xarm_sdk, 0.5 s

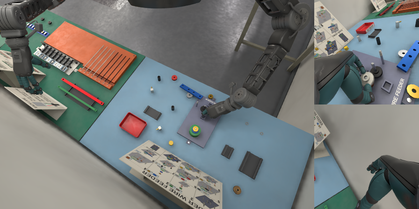R 405 -466 411, 0 0 -100, 100 0 0, 96, tips 15 -12 123, 21 106 124, 4 106 125, -13 107 122. L 382 238 42, -21 -6 -98, -43 90 3, 18, tips 17 -24 107, 17 -68 108, 6 -45 63, -10 -43 56. Base. Camera 751 64 974, -40 -12 -91, -6 99 -10
right.set_servo_cartesian([404.9, -466.4, 411.0, 180.0, 0.0, 90.0])
right.set_gripper_position(850)
right.move_thumb(14.9, -12.0, 123.1)
right.move_index(21.1, 105.6, 124.2)
right.move_middle(3.9, 106.3, 125.3)
right.move_ring(-12.5, 106.7, 121.6)
left.set_servo_cartesian([382.1, 237.8, 42.0, 178.0, -12.4, -154.0])
left.set_gripper_position(157)
left.move_thumb(16.7, -23.6, 106.9)
left.move_index(17.0, -68.1, 107.9)
left.move_middle(6.1, -44.7, 62.8)
left.move_ring(-9.9, -42.7, 56.1)
base.move(0.0, 0.0, 0.0)

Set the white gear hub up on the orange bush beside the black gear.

right.set_servo_cartesian([405.0, -466.5, 411.1, 180.0, 0.0, 90.1])
left.set_servo_cartesian([382.1, 238.0, 28.7, 177.9, -12.4, -153.9])
left.set_gripper_position(22)
left.move_thumb(17.2, -35.5, 101.8)
left.move_index(19.4, -54.6, 101.8)
left.move_middle(6.1, -44.4, 63.4)
left.move_ring(-9.9, -42.2, 56.2)
